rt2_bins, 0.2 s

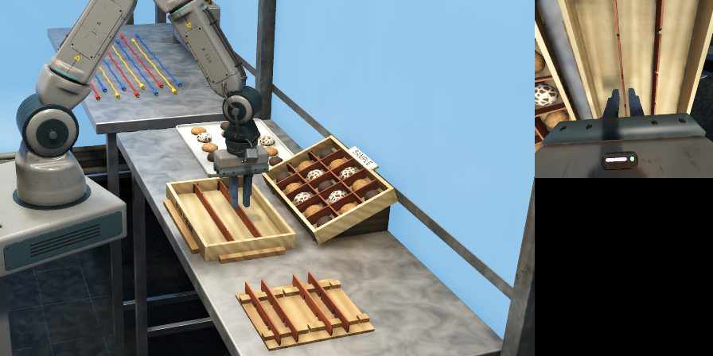R 378 -258 904, 0 -1 -100, -94 35 -1, 16. Base. Camera -678 -1529 1706, 61 68 -41, 76 -65 4

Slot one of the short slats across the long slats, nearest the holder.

0 124 122 145 128 128 128 218 128 128 128
